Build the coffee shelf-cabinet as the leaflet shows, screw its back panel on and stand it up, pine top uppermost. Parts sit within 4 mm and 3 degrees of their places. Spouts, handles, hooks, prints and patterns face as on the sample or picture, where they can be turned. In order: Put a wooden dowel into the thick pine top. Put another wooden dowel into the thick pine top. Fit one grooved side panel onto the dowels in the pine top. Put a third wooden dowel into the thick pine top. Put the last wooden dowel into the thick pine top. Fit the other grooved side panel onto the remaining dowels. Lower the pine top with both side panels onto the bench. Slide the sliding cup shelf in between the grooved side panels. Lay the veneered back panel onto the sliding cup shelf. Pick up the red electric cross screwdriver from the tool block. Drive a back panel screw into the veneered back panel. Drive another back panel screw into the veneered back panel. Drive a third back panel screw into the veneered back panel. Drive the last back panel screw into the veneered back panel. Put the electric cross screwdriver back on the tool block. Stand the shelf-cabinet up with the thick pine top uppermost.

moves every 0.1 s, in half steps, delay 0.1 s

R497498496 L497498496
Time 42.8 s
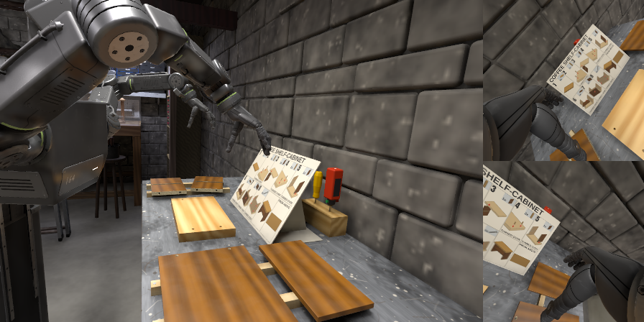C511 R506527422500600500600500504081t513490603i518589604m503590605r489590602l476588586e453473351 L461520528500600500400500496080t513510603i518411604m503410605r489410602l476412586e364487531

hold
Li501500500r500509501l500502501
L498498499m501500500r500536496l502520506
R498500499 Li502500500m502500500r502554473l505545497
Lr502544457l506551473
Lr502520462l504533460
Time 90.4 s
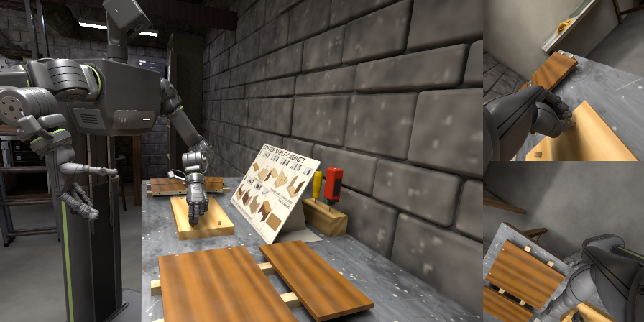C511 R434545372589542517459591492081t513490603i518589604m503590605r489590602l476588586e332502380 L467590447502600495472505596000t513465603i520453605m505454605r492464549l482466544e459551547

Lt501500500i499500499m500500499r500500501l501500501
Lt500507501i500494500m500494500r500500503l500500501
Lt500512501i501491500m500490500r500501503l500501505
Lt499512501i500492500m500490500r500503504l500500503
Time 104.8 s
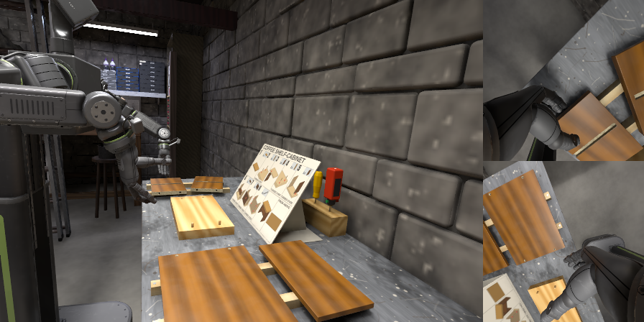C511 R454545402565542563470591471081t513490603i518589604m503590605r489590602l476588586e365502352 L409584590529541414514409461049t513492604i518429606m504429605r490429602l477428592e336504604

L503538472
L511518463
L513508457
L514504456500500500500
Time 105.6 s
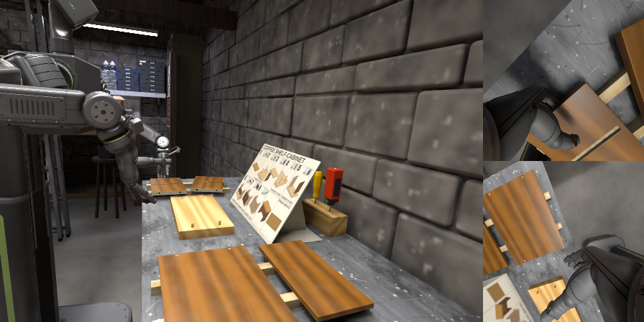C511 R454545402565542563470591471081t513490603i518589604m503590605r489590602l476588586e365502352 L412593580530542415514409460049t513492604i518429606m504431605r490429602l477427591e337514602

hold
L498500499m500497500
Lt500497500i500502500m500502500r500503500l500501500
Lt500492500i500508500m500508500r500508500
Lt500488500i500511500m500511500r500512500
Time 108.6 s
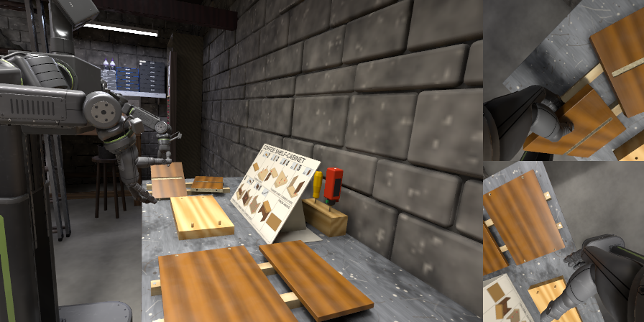C511 R454545402565542563470591471081t513490603i518589604m503590605r489590602l476588586e365502352 L415573571528555422519417448010t514472604i520449605m504448604r490447601l477431592e338501605

L517436446528500510500t502476489i497512495r500499501e531546493
L515448454527500509500t502477490i498511496m499505499e541540494
L513462462523502508500r500502499l500499500e550514499
L510472469520502506500i500511497e554480505
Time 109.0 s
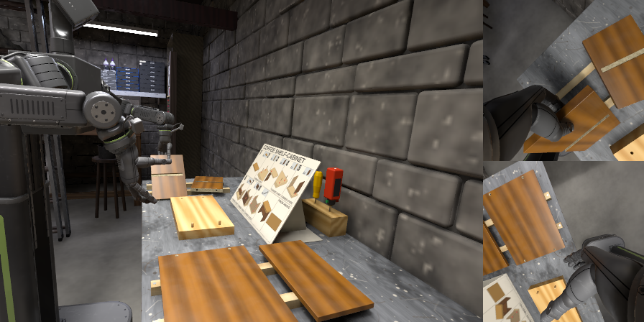C511 R454545402565542563470591471081t513490603i518589604m503590605r489590602l476588586e365502352 L418563562524569432524428435011t513472604i517449605m503448605r490446602l477430592e342506605

L509476471518502505500t502478490e559456508
L509474471515500506500t502480491i499510496m501504498l500499500e563440508
L509472475515500506500t502481492i499510496r500500501e564428507
L508468477515500506500t502482493i500510497e564424502
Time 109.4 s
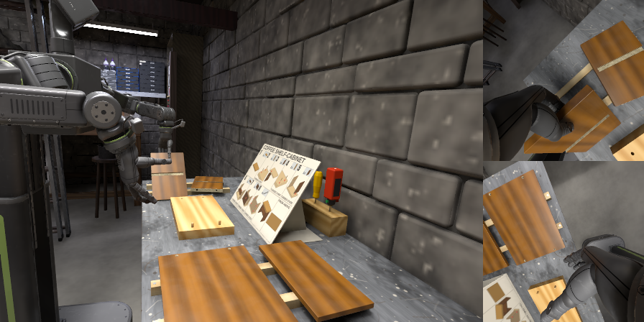C511 R454545402565542563470591471081t513490603i518589604m503590605r489590602l476588586e365502352 L420560557521577440526437427011t513472604i517448605m503448605r490447601l477428592e353502606

L507466479515500506500t502480491i500511496r500501500l500499500e564422498
Re500500500 L504450484517500507500t502478490i500512496m500506498r500503499e557414491
L501428489517500507500e544398489
L499408497515500506500t502477489e529386484
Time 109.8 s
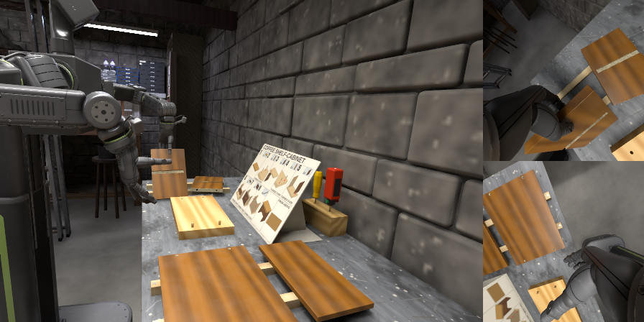C511 R454545402565542563470591471081t513490603i518589604m503590605r489590602l476588586e365502352 L421554554518584448528445421011t513472604i518448605m504448605r490448602l477427592e364489605

L498398499513500505500e520380474
L497396501512500504500e507380470
L498396499512500504500e502382462
L500408500510500503500e494396463
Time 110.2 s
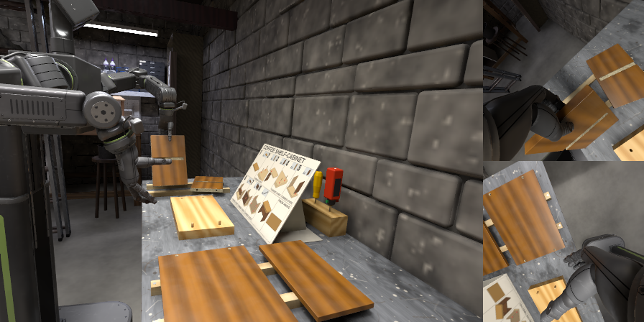C511 R454545402565542563470591471081t513490603i518589604m503590605r489590602l476588586e364502352 L421537554516588456530453417010t513471604i518448605m503448605r490448602l477427592e368469602

L501422498510500503500e496416464
L498448499e496444473
L498472499
hold
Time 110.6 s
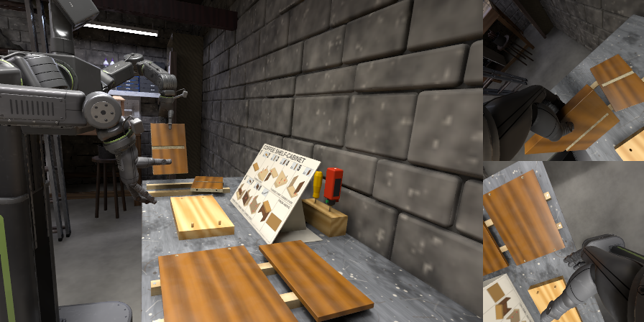C511 R454545402565542563470591471081t513490603i518589604m503590605r489590602l476588586e365502352 L421526554515591461531458415010t513471604i518448605m503448605r490448602l477427592e367453596

hold
L504498493500508500500e511486488
L510498481502518501500e522470475
L518498466504530502500e540464462
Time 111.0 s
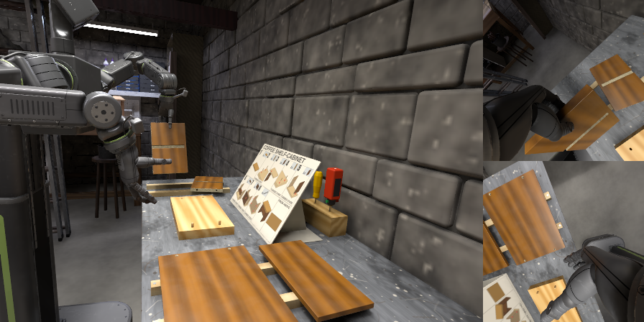C511 R454545402565542563470591471081t513490603i518589604m503590605r489590602l476588586e365502352 L422525553513591461529458414010t513471604i518448605m503448605r490448602l477427592e367451595

L524500454506540501500
L529500445506548501500
L531502442506552501500
L531502442506554501500
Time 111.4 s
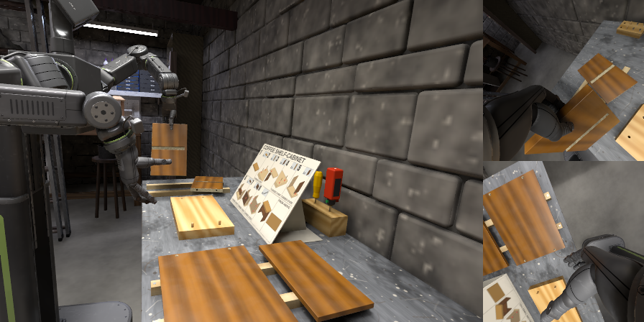C511 R454545402565542563470591471081t513490603i518589604m503590605r489590602l476588586e365502352 L426526545503593463508462408010t513471604i518448605m503448605r490448602l477427592e376446588

L531502442507554499500
L530500439505554498500
L530500439505554498500
L530500439504554497500e545494453
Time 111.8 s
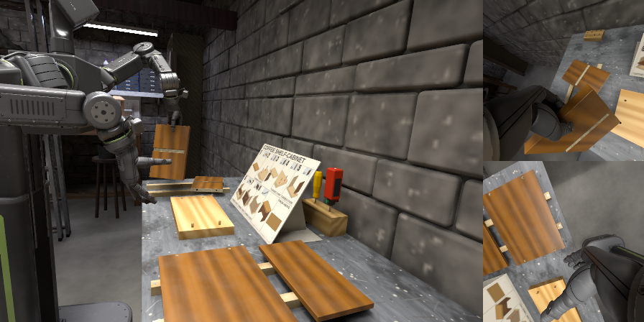C511 R454545402565542563470591471081t513490603i518589604m503590605r489590602l476588586e365502352 L432527535491594468477467408010t513471604i518448605m503448605r490448602l477427592e386444580

L532500440505554496500
L530502439505554496500
L530502439505554496500
L530502439504554497500
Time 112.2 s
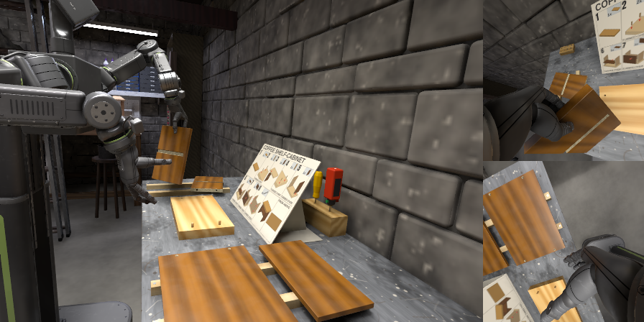C511 R454545402565542563470591471081t513490603i518589604m503590605r489590602l476588586e364502352 L437527524483596476448471420010t513471604i518448605m503448605r490448602l477427592e394443572

L532500440503552495500t501478490i499513496
L531500442503552495500
L529500441503554495500
L529502441503554495500
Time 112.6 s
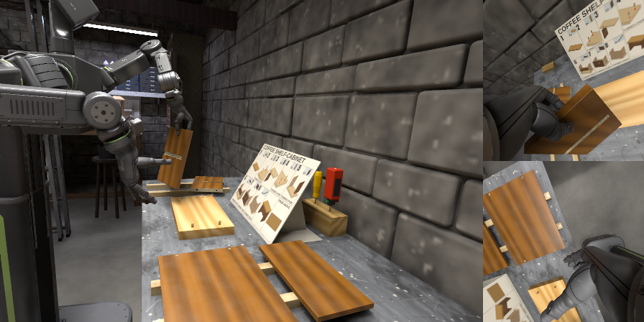C511 R455545402565542563470591471081t513490603i518589604m503590605r489590602l476588586e364502352 L443528514479597485425474439010t513471604i518448605m503448605r490448602l477427592e400444566

L529500441501554494500t500479490m500505498r500501500
L529500441501554494500
L529500441501554494500
L529502441501554494500t501480491i499512495r500502499
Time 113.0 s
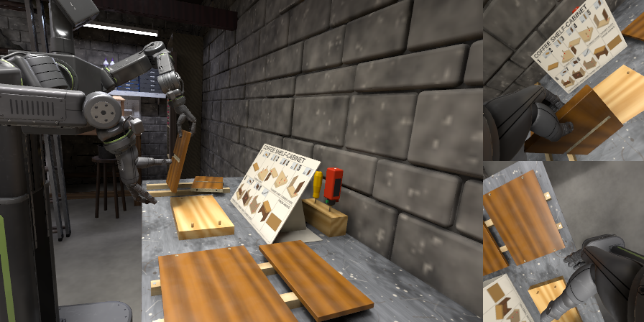C511 R454545402565542563470591471081t513490603i518589604m503590605r489590602l476588586e364502352 L448529503478597494409477467011t513471603i518448605m503448605r490447602l477427592e405446560

L529502441500554496500
L529500441498554495500
L529500441498554495500t501479491
L529500441499554493500t502477489i500513495
